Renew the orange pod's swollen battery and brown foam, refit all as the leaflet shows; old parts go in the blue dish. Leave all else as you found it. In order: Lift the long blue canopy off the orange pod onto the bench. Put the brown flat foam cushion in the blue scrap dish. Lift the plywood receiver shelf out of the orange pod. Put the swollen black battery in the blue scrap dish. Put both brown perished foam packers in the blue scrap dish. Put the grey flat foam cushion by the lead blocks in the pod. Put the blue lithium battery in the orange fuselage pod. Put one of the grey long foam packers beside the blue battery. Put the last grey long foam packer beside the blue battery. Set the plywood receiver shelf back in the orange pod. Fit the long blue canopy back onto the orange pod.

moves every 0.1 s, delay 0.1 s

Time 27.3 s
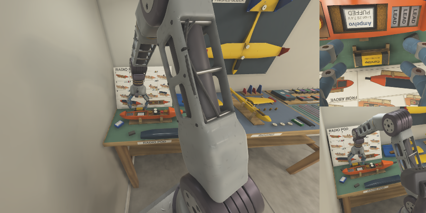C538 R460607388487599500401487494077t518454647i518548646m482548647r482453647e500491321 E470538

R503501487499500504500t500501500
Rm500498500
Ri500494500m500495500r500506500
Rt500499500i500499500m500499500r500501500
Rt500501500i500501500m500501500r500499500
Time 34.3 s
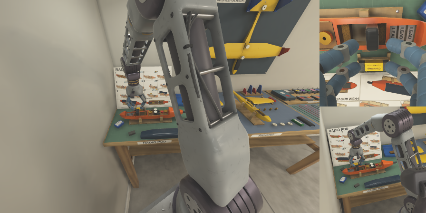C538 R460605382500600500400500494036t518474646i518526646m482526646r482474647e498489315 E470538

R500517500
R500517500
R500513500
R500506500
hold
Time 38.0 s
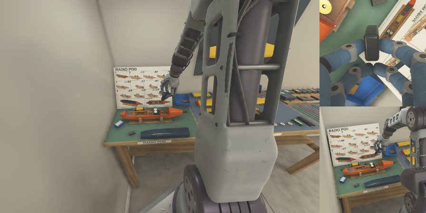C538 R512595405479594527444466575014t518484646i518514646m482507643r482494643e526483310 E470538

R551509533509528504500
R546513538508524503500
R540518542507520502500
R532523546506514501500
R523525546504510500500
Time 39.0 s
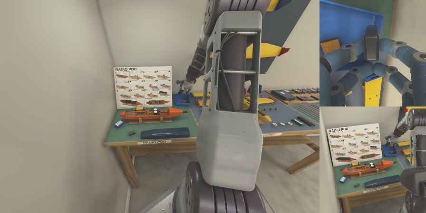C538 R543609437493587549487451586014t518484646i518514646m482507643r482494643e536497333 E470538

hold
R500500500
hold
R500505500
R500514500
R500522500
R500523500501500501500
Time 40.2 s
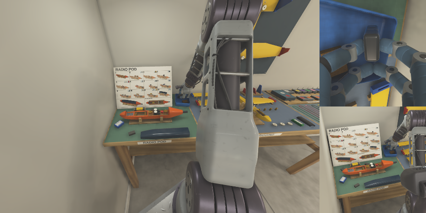C538 R542619438492586550487450585014t518484646i518515646m482507643r482494643e537501338 E470538

Rt500507497i500491497m500496498r500503498
Rt500503499i500497499m500499499r500501499
Rt500499500i500501500m500501500r500499500
hold
Rt500499500m500501500r500499500
Rt500499500i500501500m500501500r500499500
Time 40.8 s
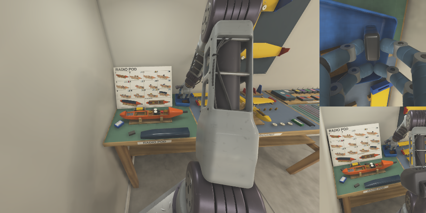C538 R542619438492586550487450585018t518483647i518516646m482508643r482493643e537501338 E470538

Rt500497500i500503500m500503500r500497500
Rt500493500i500506500m500510502r500490502
Rt500491500i500510500m500515502r500484502
Rt500492500m500515502r500484502
hold
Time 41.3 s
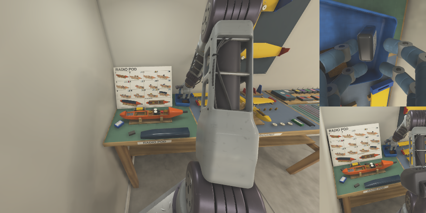C538 R542619438492586550487450585034t518474647i518524647m482520645r482481645e537501338 E470538

Rr500494501
R500500500499500499500i500501500m500503501
R499501498498501497500
R499501497497503494500
R499501495496504493500
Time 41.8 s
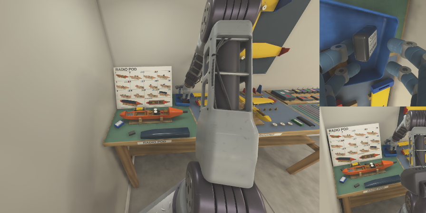C538 R542619437495587548487452586040t518471647i518527647m482527647r482473646e536501338 E470538

R499500495495504492500
R500502494493503493500
R501503493492502494500
R502503493492501496500
R502501493492501497500
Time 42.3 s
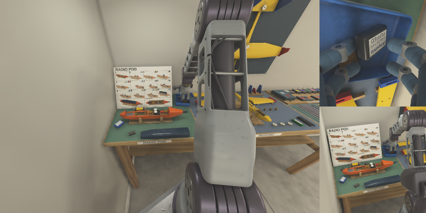C538 R543620434507592538486463592041t518471647i518527647m482528647r482473646e532501339 E470538

R501501495494500498500t500501500
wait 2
Rt500501500
hold
R500494500
R500484500
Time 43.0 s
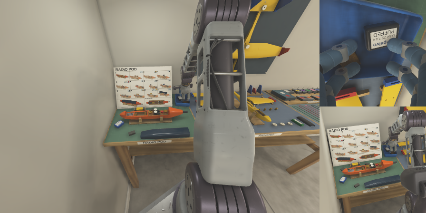C538 R543621432509594532485469594039t518472647i518527647m482528647r482473646e531502339 E470538

R496474492
R489469478
R480469464500497500500
R472474457499493499500
R464481455498488498500t500497500i500503500m500503500r500496500
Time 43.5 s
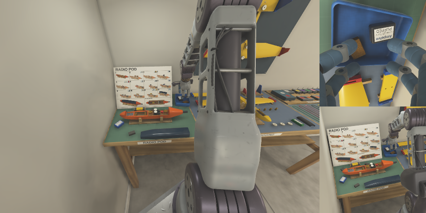C538 R538607422508594533483469593039t518472647i518527647m482528647r482473646e528490325 E470538

R457485457498483497500t500493500i500507500m500507500r500493500
R452488461498478497500t500490500i500510500m500510500r500490500
R449491466498474496500t500490500i500511500m500511500r500489500
R445495471498470496500
R443498474498468495500
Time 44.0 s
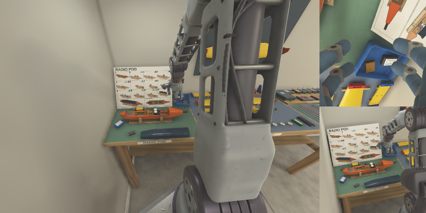C538 R517601404504594533454472584058t518462647i518537647m482537647r482463646e521483311 E470538

R442499476499466495500
R441500477500466494500
R441500477501465495500
R441501477502465495500
R443504478502466496500
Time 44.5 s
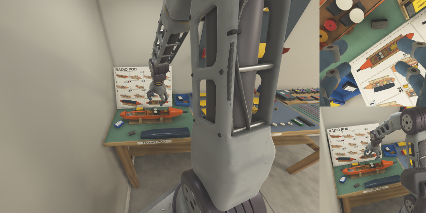C538 R485601391493595531410481539065t518459647i518541647m482541647r482459646e512481303 E470538

R445509479503467496500
R455514483502473497500
R470518489502482498500
R485517495501491499500
hold
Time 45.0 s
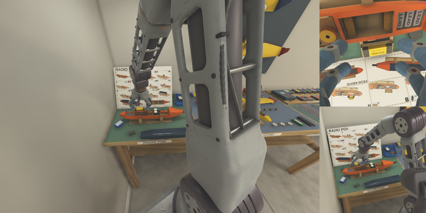C538 R464605383486594530401486497065t518459647i518541647m482541647r482459646e505482304 E470538

R499502499
hold
R500500500
hold
R501504500
R501508500
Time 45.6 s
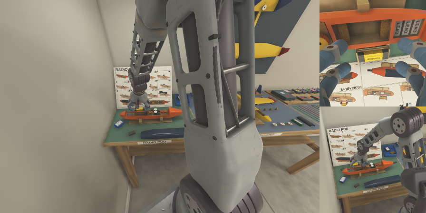C538 R462608382485594530401486494065t518459647i518541647m482541647r482459646e504483305 E470538

R501512500
R501513500
R500510500
R500506500
R497503499
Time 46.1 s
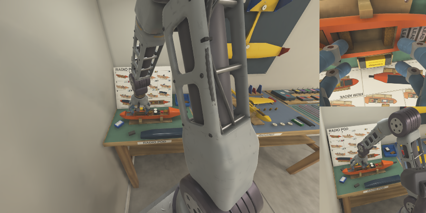C538 R462613382485594530401486494065t518460647i518541647m482541647r482459646e503484308 E470538

R495502499
R493501499t501498500
R493501500
R493501500
R493501500
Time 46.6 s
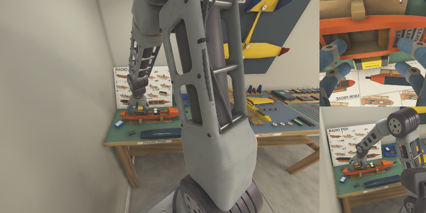C538 R460613382485594530401487494067t519458646i518541647m482541647r482459646e501485308 E470538

R493501499
R493500499t500501500
R495496500
R497493500500500502500
R496492499499500506500t500501500
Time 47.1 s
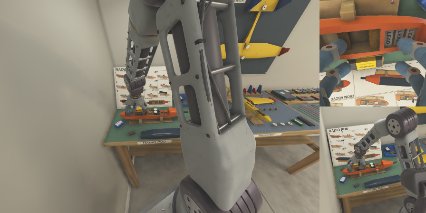C538 R457612382485594530401486494066t519458646i518541647m482541647r482459646e500485308 E470538

R492494499499500510500
R489494499499500512500
R489494499499500513500
R488493499499500514500
R488494500499500514500
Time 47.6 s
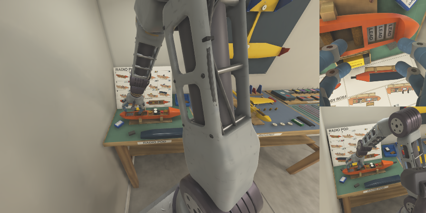C538 R452609381469590529405469494066t519459647i518541647m482541647r482459646e503484307 E470538

R489494500499500513500
R492500500499500510500
R496508500500500505500
R499511500
R500507500
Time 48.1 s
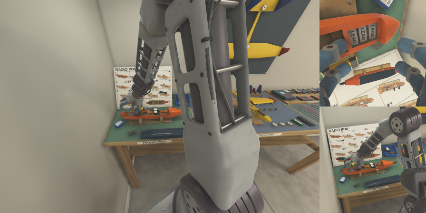C538 R448609382455585528411454495063t519461646i518541647m482541647r482459646e504484309 E470538

R502505500t500497501
R505504501t500496501
R507503501t500495501
R508502501t500493501
R508501500
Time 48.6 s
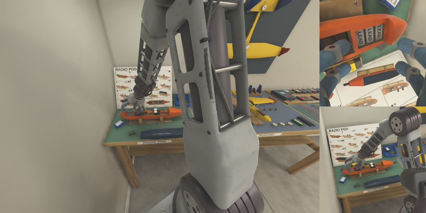C538 R450611382455585528411455495062t518463646i518541647m482541647r482459646e504485310 E470538

R508501501t500492501
R508501501
R509502501t500493500
R509502500
R508502500
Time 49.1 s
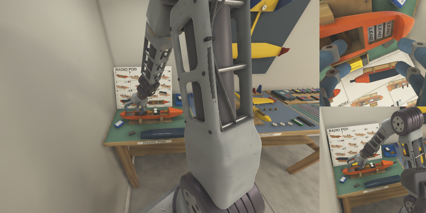C538 R455611382455585528411455495069t518456647i518541647m482541647r482459646e506484310 E470538

R506497500t500503500
R503493501t500501500i500499500m500499500r500501500
R503491500500500497500t500504500i500496500m500496500r500504500
R505493500500500492500t500506500i500492500m500492500r500508500
R507496500501500488500t500509500i500494500m500490500r500510500
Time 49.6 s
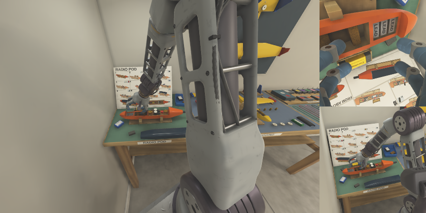C538 R458608382459587528409458495062t518459647i518537647m482537647r482463646e508483307 E470538

R507500501501500486500t500510500i500495500m500495500r500505500
R507502501501500486500t500505500i500495500m500496500r500504500
R508504501501500485500t500505500
R509504501501500485500t500503499i500495499m500494499r500506499
R509504501502500484500t500501500i500499500m500499500r500501500
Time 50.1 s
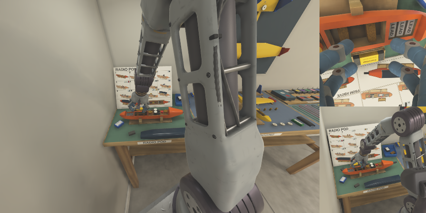C538 R462609382481594529402482494045t518469647i518530646m482530647r482470646e505483306 E470538

R509504501501501485500t500501500
R506502501501501489500
hold
hold
hold
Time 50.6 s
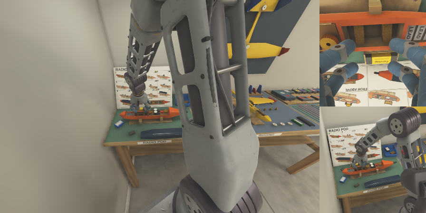C538 R465610383495595531400496494044t518470647i518530647m482530647r482470646e502484306 E470538

R493500500500500506500t500497500i500503500m500503500r500497500
R487500500499499511500t500493500i500507500m500507500r500493500
R489505500499500509500t500490500i500510500m500510500r500490500
R496510500500500504500t500492500i500508500m500509500
R499510500i500505500r500495500
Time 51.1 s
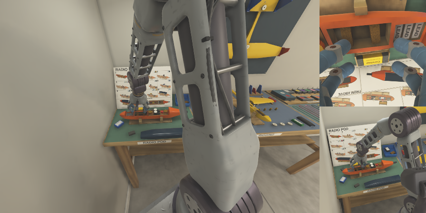C538 R461611382485594530401486494060t518462647i518537647m482537647r482463646e503484307 E470538

R500505500
R497503500m500501500
R496502500
R494502500t500498500
R495501499
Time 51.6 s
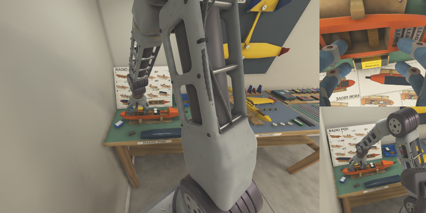C538 R460613383485594530401486494065t518459646i518541647m482541647r482460646e502485309 E470538

R496497499
R498493500500500501500t501500501
R496492500500500505500t501501501
R493494499499500510500t500501500
R491495499499500513500
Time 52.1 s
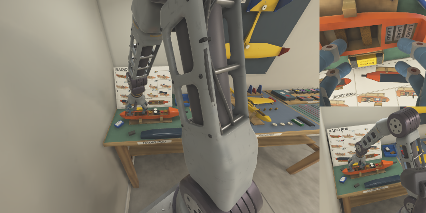C538 R458611382481594530402482494066t519458647i518541647m482541647r482460646e502484308 E470538

R490494500499500514500
R489493499499500514500
R489493499499500514500
R490494499499499513500
R493500500500499509500
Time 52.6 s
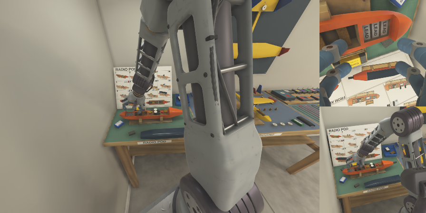C538 R452608382460587529409460495066t518459647i518541647m482541647r482460646e505484307 E470538

R497509501500500505500
R499511500
R500508500
R501505500
R504503501t500495501
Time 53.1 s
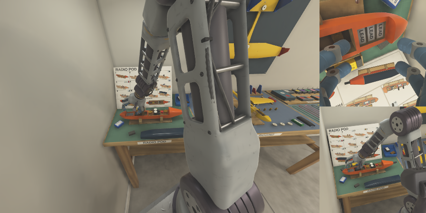C538 R451610382455585528411454495061t518463646i518541647m482541647r482460646e505485310 E470538

R507502501t500493501
R508501501
R508501501t501493501
R507501500t501493501
R506499500t501493501
